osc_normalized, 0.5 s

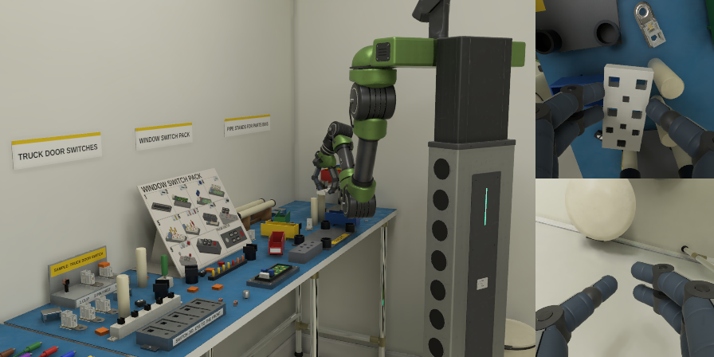R 219 -480 -3, 0 0 -100, 61 79 0, 13, tips 0 -15 146, 12 14 147, -12 15 147. L 513 88 142, -3 -1 -100, 94 34 -3, 35, tips 0 27 145, 12 -25 146, -12 -25 146. Base. Camera -1344 1406 545, 86 -49 -16, -50 -87 -1

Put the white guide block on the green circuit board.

[0.000, 0.000, 0.000, 0.000, 0.000, 0.000, 0.79, 0.000, 0.000, 0.000, 0.000, 0.000, 0.000, 0.000, 0.000, 0.000, -0.466, -0.006, -0.203, 0.001, 0.002, -0.432, 0.67, 0.000, 0.000, 0.000, 0.000, 0.000, 0.000, 0.000, 0.000, 0.000, 0.000, 0.000, 0.000]
